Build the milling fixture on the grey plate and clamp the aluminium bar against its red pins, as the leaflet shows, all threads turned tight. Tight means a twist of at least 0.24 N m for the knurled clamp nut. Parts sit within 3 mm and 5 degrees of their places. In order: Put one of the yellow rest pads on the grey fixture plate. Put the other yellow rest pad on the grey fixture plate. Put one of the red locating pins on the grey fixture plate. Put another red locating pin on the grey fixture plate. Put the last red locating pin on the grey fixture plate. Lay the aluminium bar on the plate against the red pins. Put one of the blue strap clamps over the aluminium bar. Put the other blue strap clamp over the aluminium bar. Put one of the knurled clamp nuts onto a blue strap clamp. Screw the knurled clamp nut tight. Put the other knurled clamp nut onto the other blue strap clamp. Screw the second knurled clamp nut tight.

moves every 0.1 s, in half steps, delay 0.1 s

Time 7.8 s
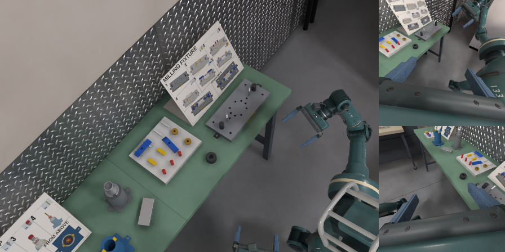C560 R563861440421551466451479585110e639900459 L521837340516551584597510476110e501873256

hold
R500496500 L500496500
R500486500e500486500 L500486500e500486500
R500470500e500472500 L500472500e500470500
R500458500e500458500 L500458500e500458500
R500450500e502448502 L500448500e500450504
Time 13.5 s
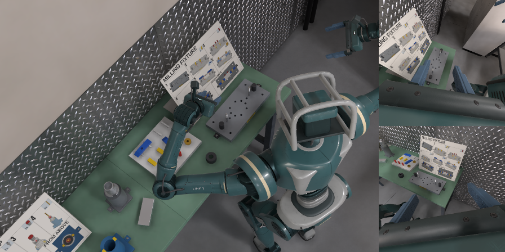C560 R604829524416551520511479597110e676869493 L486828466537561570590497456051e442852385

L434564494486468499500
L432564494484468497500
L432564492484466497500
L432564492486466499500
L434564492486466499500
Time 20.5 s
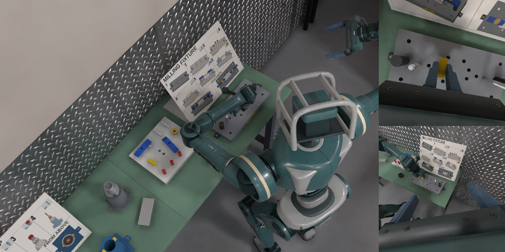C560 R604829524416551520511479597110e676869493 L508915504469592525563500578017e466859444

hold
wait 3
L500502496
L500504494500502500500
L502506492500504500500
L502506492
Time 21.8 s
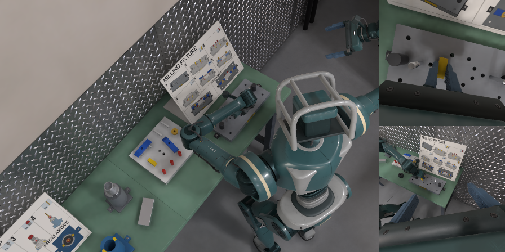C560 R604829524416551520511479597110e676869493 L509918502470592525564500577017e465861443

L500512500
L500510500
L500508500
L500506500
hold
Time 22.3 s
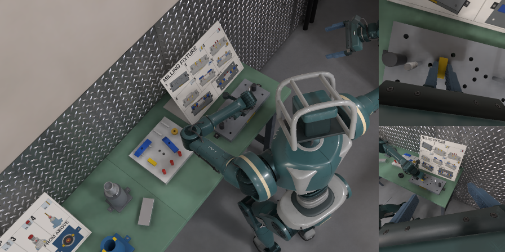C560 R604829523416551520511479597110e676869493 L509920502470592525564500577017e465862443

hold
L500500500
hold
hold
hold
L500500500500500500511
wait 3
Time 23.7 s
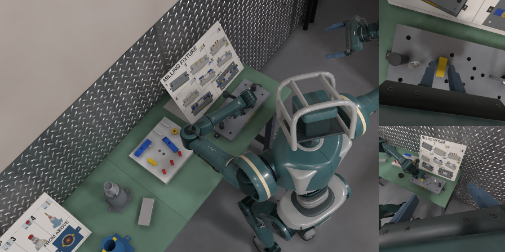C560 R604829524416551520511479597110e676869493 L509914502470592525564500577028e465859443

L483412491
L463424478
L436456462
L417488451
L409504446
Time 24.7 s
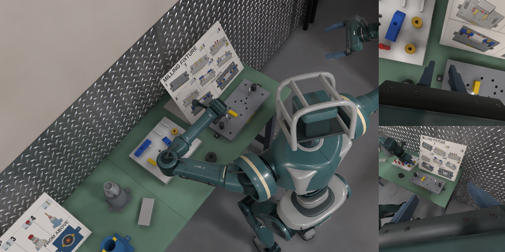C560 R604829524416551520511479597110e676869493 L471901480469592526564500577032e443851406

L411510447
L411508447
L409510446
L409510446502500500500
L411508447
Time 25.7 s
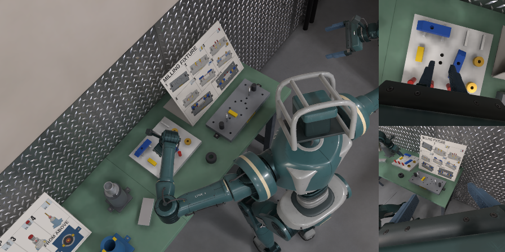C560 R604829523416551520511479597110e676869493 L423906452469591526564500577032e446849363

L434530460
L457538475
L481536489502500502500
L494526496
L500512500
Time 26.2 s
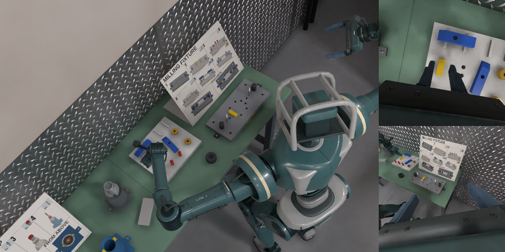C560 R604829523416551520511479597110e676869493 L413915446468591527564500577032e447849359

hold
hold
hold
L502508500
L504516498
L504522498
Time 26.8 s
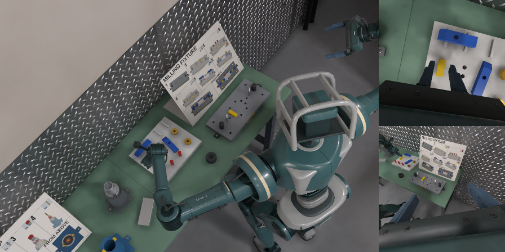C560 R604829524416551520511479597110e676869493 L413916446468591527564500577032e447850360

L502524498
L500524500
L500518500500500500476
L500510500
L500504500
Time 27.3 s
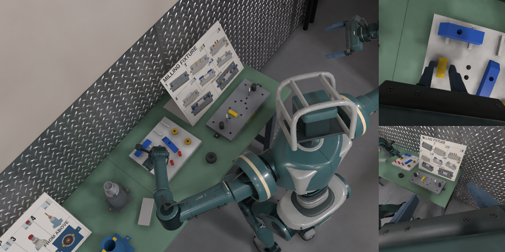C560 R604829524416551520511479597110e676869493 L414922446468591527564500577024e447851360

L500502500
hold
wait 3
L500490500
L502478500
L504460504
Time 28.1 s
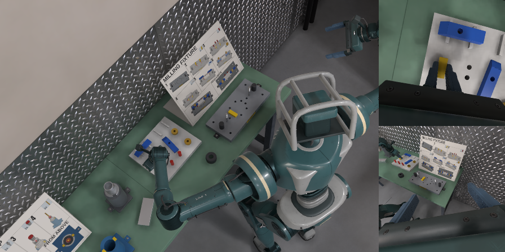C560 R604829524416551520511479597110e676869493 L414921446468591527564500577017e447850360

L511454511
L534466534e491496519
L561484558e483500545
L574490573
L578492573
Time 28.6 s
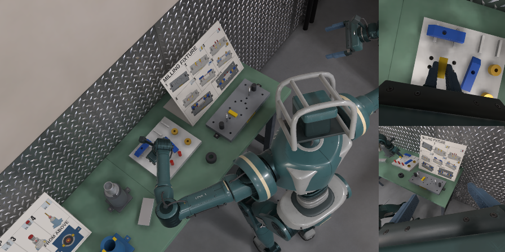C560 R604829524416551520511479597110e676869493 L423913454468591527564500577017e444850367

L580494573
L580494573
L580492573
L580494569e497504590
L582494567
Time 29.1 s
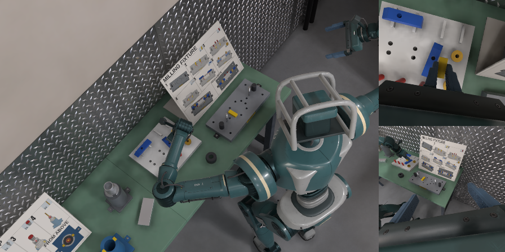C560 R604829524416551520511479597110e676869493 L445911474468591527564500577017e442853389

L584492565
L586494563
L589494559
L591494558
L591492556e533504590
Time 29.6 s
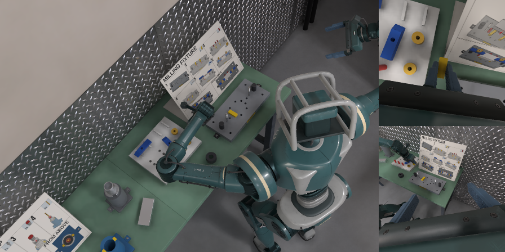C560 R604829524416551520511479597110e676869493 L468909490468591527564500577017e446856414

L591494554e539500588
L593494550e545498587
L595494548
L595492548
L595492546
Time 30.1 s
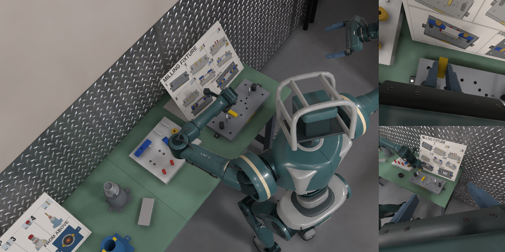C560 R604829524416551520511479597110e676869493 L493908504468591527564500577017e459856438

L595494546
L597494546
L592498544
L572516534
L547538523
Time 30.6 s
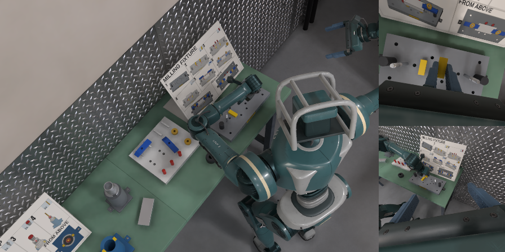C560 R604829524416551520511479597110e676869493 L518907516468591527564500577017e478857454

L521542511
L506532504
L500518500
hold
hold
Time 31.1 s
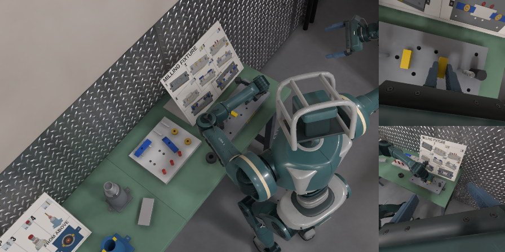C560 R604829524416551520511479597110e676869493 L522915518468591527564500577017e482861455

hold
L500500500
L500504500
L500508500
L498510502
L498510502
L500510500
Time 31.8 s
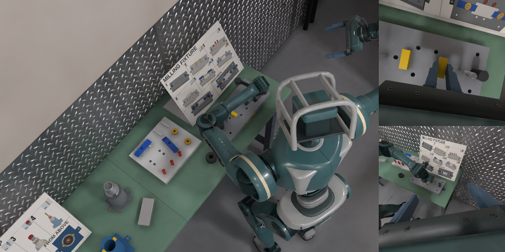C560 R604829524416551520511479597110e676869493 L522917518468591527564500577017e482862455

L502510498
L502510500
L500510500
L498510500
L500510500
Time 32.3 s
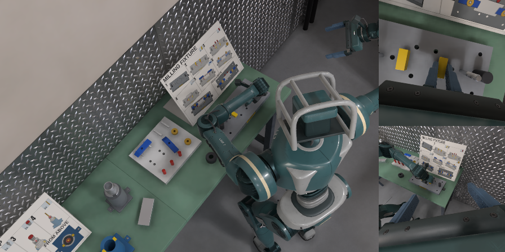C560 R604829524416551520511479597110e676869493 L522919518468591527564500577017e482863455

L500508500
L500506498
hold
hold
L500500500
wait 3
L500500500500500500511
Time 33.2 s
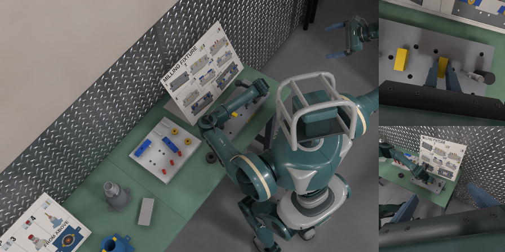C560 R604829523416551520511479597110e676869493 L522920518468591527564500577017e482864455

hold
hold
hold
L500496500
L500488500
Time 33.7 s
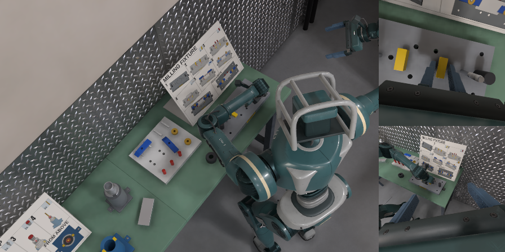C560 R604829524416551520511479597110e676869493 L522920518468591527564500577028e482863455

L496470498498502498504
L490446493494506496500
L475438482492512492500
L444460467492514492500
L417484453492514492500
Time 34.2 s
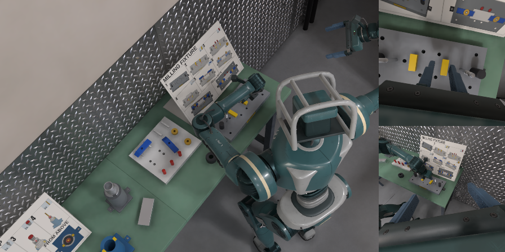C560 R604829524416551520511479597110e676869493 L516909514474593525570500572032e473858451

L407496448490514491500
L409496446490514491500
L409498444490514491500
L409498442490514493500
L411496441490514493500
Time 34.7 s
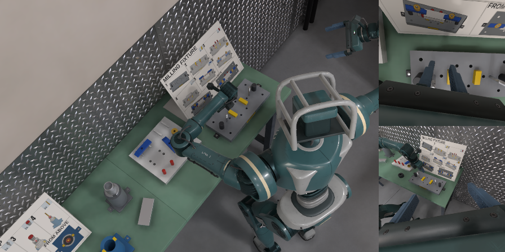C560 R604829524416551520511479597110e676869493 L491908500484597520579500562032e453857429

L416496437490514493500
L418496431490514493500
L420496427490514493500
L422496423488514493500
L427496419488514493500
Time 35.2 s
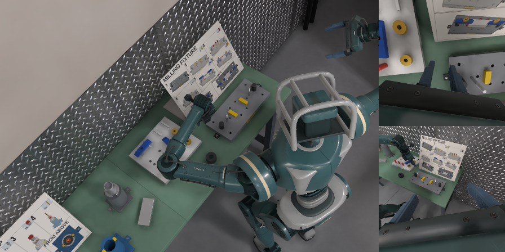C560 R604829523416551520511479597110e676869493 L469906481493599513586500551032e443855405

L431496418490514493500
L433496414490514495500e493482415
L433496414488512495500e497480416
L439502420488512495500
L450518433488514495500
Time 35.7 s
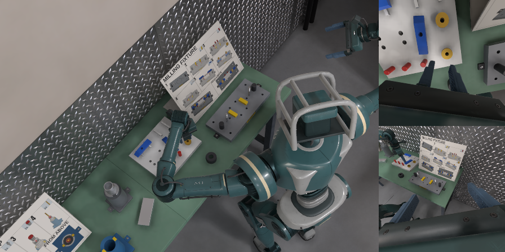C560 R604829523416551520511479597110e676869493 L451906459499600504592500539032e442851382

L465530454490512497500
L481534477
L494526496
L500514500
hold
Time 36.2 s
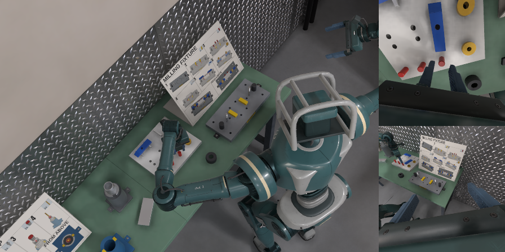C560 R604829524416551520511479597110e676869493 L446913453500600500594500534032e442852378

hold
L500508500
L498516498
L498522498
L498524500
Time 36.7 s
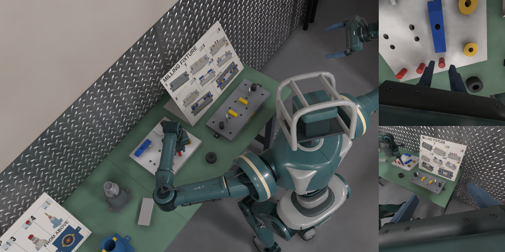C560 R604829524416551520511479597110e676869493 L446915453500600500594500535032e442853378

L500522500
L500518500500500500475
L500510500
L502506500
hold
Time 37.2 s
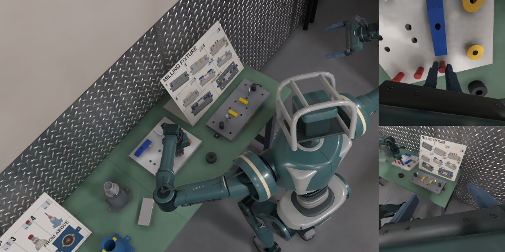C560 R604829524416551520511479597110e676869493 L446919453500600500594500535015e442854378

hold
L500490500
L502478500500502500500
L502462502500506500500
L508450506500510500500
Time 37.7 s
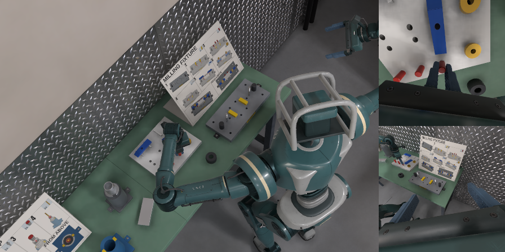C560 R604829523416551520511479597110e676869493 L446915453500600500594500533014e442853378

L532448526500518498500
L559454546500524500500
L575458559500528500500e496494572
L580458561500530500500e497486576
L580458561500530500500e503488584
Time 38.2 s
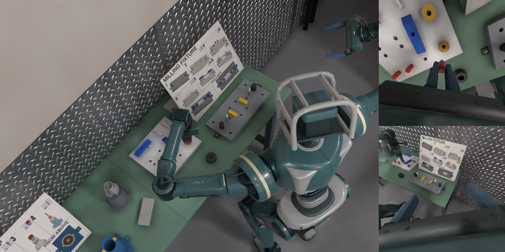C560 R604829524416551520511479597110e676869493 L461902464500600500599500511014e441851392

L580458561500530500500e509490589
L580458563500528498500
L580458561500528498500
L580458561500530500500
L580458561500530500500
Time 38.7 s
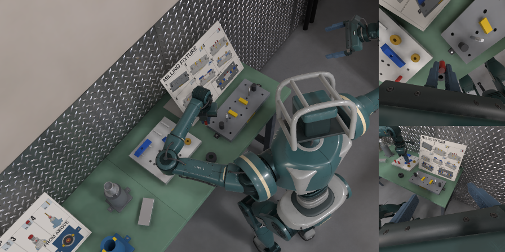C560 R604829523416551520511479597110e676869493 L483891480500600500599500484014e446847416

L580460563500530500500
L578466561500530500500
L571490554502534500500
L557522544502536498500
L536564526500534498500
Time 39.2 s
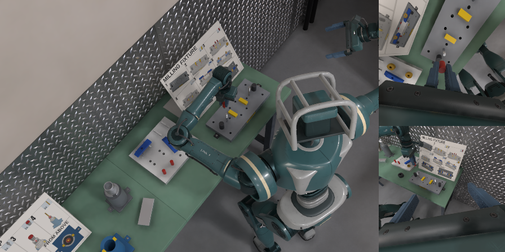C560 R604829524416551520511479597110e676869493 L502887495500600500589500455014e457845436

L515592513500532500500
L504598504502528500500
L500590500502522500500
L500566498500512500500
L498540500500504500500
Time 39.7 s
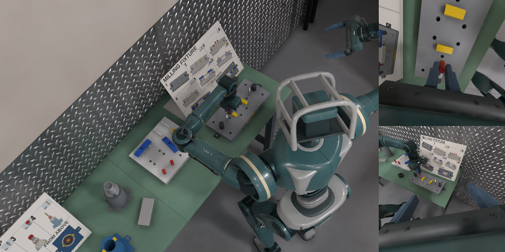C560 R604829524416551520511479597110e676869493 L505910497500600499577500436014e459856437

L500518500
hold
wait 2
L500500500
L500504500
L502508500
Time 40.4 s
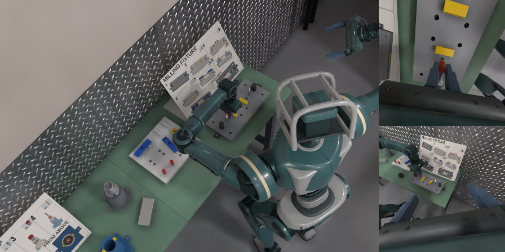C560 R604829524416551520511479597110e676869493 L505913497500600500577500436014e459857437

L502510500
L500512500
L500512500
L500510500
L500510500
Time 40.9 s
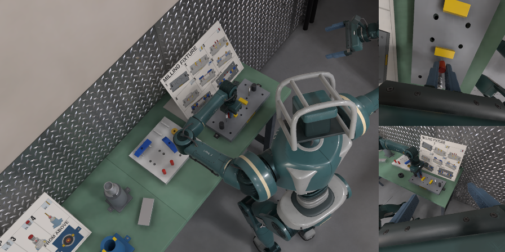C560 R604829524416551520511479597110e676869493 L505915497500600500577500436014e459859437

L500510500
L500510500
L500510500
L500510500
L500508500
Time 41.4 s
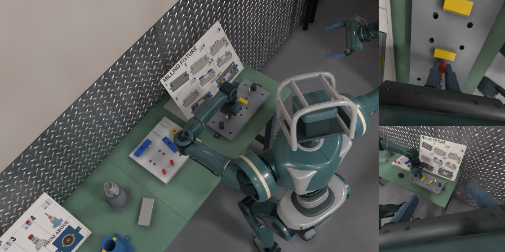C560 R604829523416551520511479597110e676869493 L505918497500600500577500436014e459860437

hold
hold
L500500500
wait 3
L500500500500500500511
hold
hold
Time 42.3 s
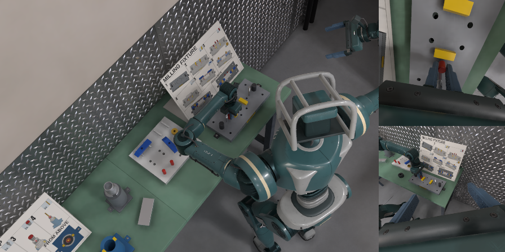C560 R604829524416551520511479597110e676869493 L505918497500600500577500436025e459860437

hold
hold
L500494500
L500482500
L500456502502492498500
L500432502504480496506
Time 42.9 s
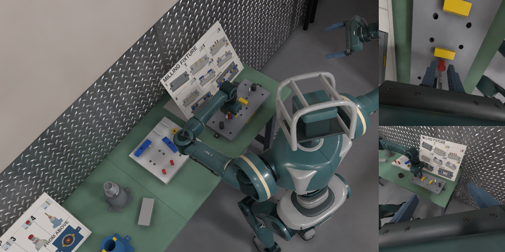C560 R604829524416551520511479597110e676869493 L505913497501600500578500438025e459858437

L494414496506466496500
L485410487510456495500
L462436468512454495500
L437472448512454495500
L422498439510456497500
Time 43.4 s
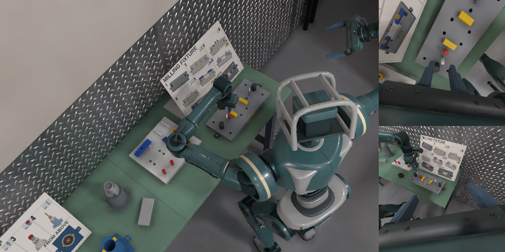C560 R604829524416551520511479597110e676869493 L497896490503599511596500471031e450852425

L420508437510458497500
L420514435510460499500
L420514435510462501500
L418512435510462501500
L418512435510460501500
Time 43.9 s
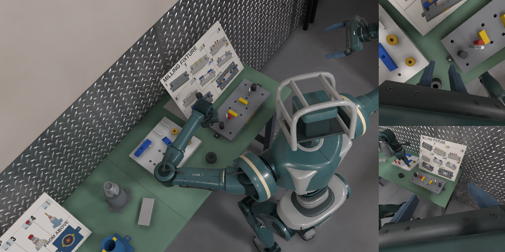C560 R604829524416551520511479597110e676869493 L473899472498597522599500512031e442853395

L418512435510460503500
L418512435510460503500
L418514435508460504500
L416512433508460504500
L418512433510462505500
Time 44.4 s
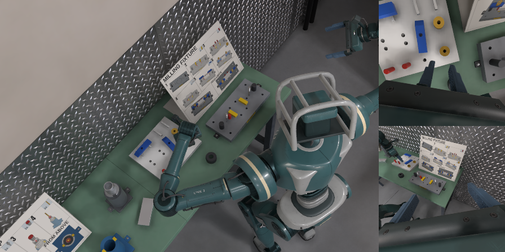C560 R604829524416551520511479597110e676869493 L453902456487595527590500545031e444851367

L418512433510462507500
L431524444508462506500
L448536459506464506500
L469540478504476504500
L489534491
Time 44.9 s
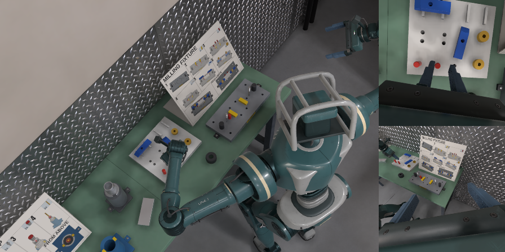C560 R604829524416551520511479597110e676869493 L437909444474592528571499570031e450848354

L498520498
hold
hold
L502506498
L504514496
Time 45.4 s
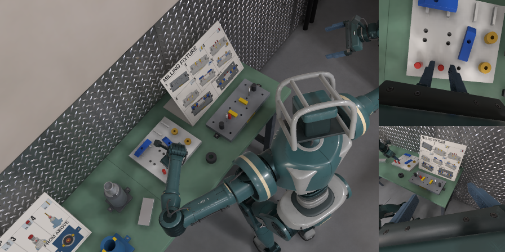C560 R604829524416551520511479597110e676869493 L437912443473592528571500570031e450848354

L504522496
L502524498
L500522500500500502500
L500518500500500502476
L500512500
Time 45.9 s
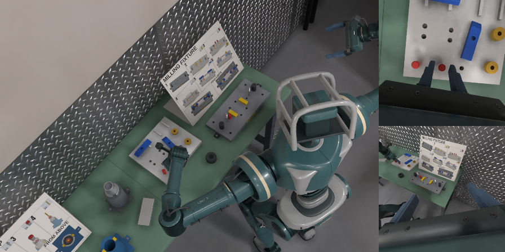C560 R604829524416551520511479597110e676869493 L437918443472592528571500570028e449849355

L500506500
hold
hold
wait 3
L498490500
L500478500
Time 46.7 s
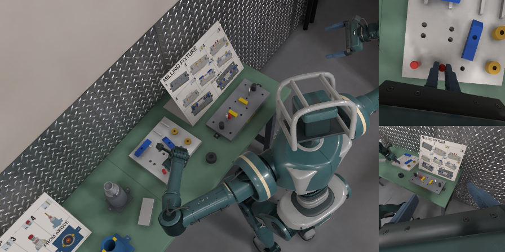C560 R604829524416551520511479597110e676869493 L437918443473592528571500570014e449849355

L502462502500502500500
L508456508500504498500
L530464532500508498500
L555478557500512500500
L568488574500514502500e469518574
